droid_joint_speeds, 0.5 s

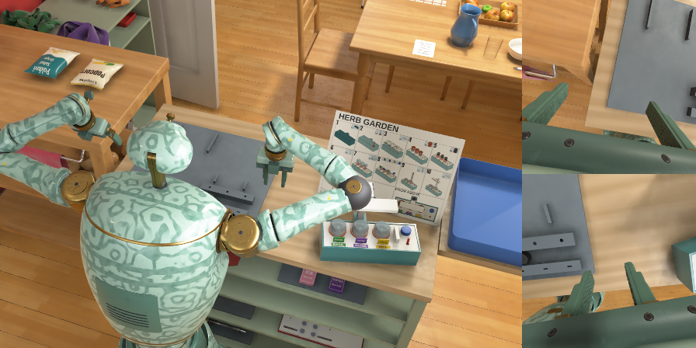R joints 134 58 -98 127 -107 116 22, 412 -238 168, 0 0 -100, 12 -99 0, 44. L joints 123 89 -63 144 151 -126 102, 362 332 227, 44 0 -90, 0 -100 1, 110. Torso joints 199. Base. Camera -713 -537 1391, 67 20 -72, 31 -95 2

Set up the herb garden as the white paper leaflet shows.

[-0.35, -0.67, 0.09, -0.04, -0.04, -0.36, 0.90, 0.60, 0.00, 0.00, 0.00, 0.00, -0.01, 0.01, 0.00, 0.00, 0.001, 0.000, 0.000, 0.000]
